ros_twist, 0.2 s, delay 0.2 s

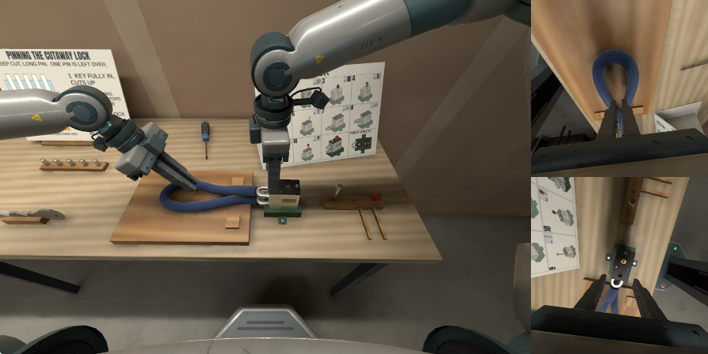R 449 -14 137, 0 -1 -100, -100 -6 0, 62. L 461 201 92, -1 -49 -87, 100 -1 0, 12. Base. Head 0 50. Camera 132 2 518, 64 0 -77, 0 -100 0

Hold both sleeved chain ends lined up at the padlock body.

right_twist: {linear: {x: -0.001, y: 0.000, z: -0.040}, angular: {x: 0.00, y: 0.00, z: 0.00}}
right_gripper: {position: 0.062}
left_twist: {linear: {x: 0.000, y: 0.000, z: 0.000}, angular: {x: 0.00, y: 0.00, z: 0.00}}
left_gripper: {position: 0.012}
cmd_vel: {linear: {x: 0.000, y: 0.000}, angular: {z: 0.00}}
head: {pan: 0.00, tilt: 0.00}
